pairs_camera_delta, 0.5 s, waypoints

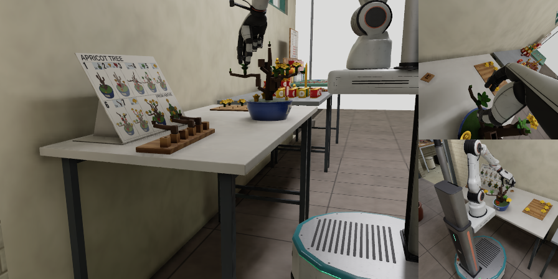R 153 -337 1504, -4 98 20, -12 -20 97, 70, tips 21 21 177, 33 112 178, 9 112 178, -14 57 94, -30 56 85. Base. Camera 945, -2 -98 -19

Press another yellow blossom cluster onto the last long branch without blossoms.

position x=+6 y=-40 z=+77 rotation rx=-0.2 ry=+4.7 rz=+0.6 grip=+1 thumb thumb_x=+0 thumb_y=+0 thumb_z=+0 index index_x=+0 index_y=+0 index_z=+0 middle middle_x=+0 middle_y=+1 middle_z=+0 ring ring_x=+0 ring_y=+0 ring_z=+0 little little_x=+1 little_y=+0 little_z=+0
